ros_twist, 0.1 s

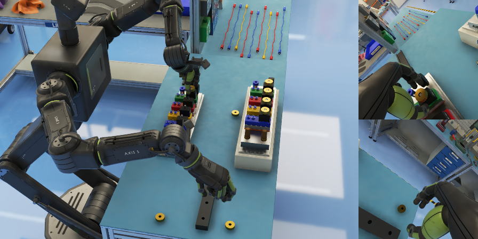R 598 -454 132, 1 0 -100, 100 -1 1, 41, tips 15 19 124, 24 74 125, 6 75 125, -10 40 66, -22 39 59. L 430 81 112, 0 2 -100, -16 -99 -2, 39, tips 15 -20 125, 24 -74 125, 6 -74 125, -10 -40 66, -22 -39 60. Base. Camera 722 -1368 1122, -18 77 -62, 98 21 -3

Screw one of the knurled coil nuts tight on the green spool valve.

right_twist: {linear: {x: 0.000, y: 0.000, z: 0.000}, angular: {x: 0.00, y: 0.00, z: 0.00}}
right_gripper: {position: 0.041}
right_thumb: {thumb_x: 0.000, thumb_y: 0.000, thumb_z: 0.000}
right_index: {index_x: 0.000, index_y: 0.000, index_z: 0.000}
right_middle: {middle_x: 0.000, middle_y: 0.000, middle_z: 0.000}
right_ring: {ring_x: 0.000, ring_y: 0.000, ring_z: 0.000}
right_little: {little_x: 0.000, little_y: 0.000, little_z: 0.000}
left_twist: {linear: {x: 0.000, y: 0.000, z: 0.000}, angular: {x: -0.06, y: 0.03, z: 0.37}}
left_gripper: {position: 0.039}
left_thumb: {thumb_x: 0.000, thumb_y: 0.000, thumb_z: 0.000}
left_index: {index_x: 0.000, index_y: 0.000, index_z: 0.000}
left_middle: {middle_x: 0.000, middle_y: 0.000, middle_z: 0.000}
left_ring: {ring_x: 0.000, ring_y: 0.000, ring_z: 0.000}
left_little: {little_x: 0.000, little_y: 0.000, little_z: 0.000}
cmd_vel: {linear: {x: 0.000, y: 0.000}, angular: {z: 0.00}}
